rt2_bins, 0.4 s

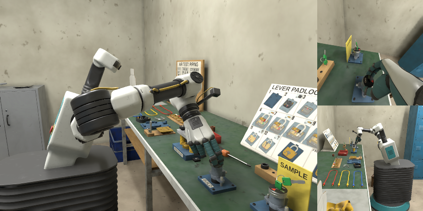R 441 -528 82, 34 -17 -93, -38 -92 3, 32, tips 15 22 124, 24 68 125, 6 69 125, -10 43 56, -22 42 51. Base. Camera 63 -1036 365, 36 91 -19, 93 -37 -2

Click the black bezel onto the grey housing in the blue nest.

0 129 128 126 128 128 128 210 128 128 128 128 128 128 128 128 128 128 128 128 128 128 128 128 128 128
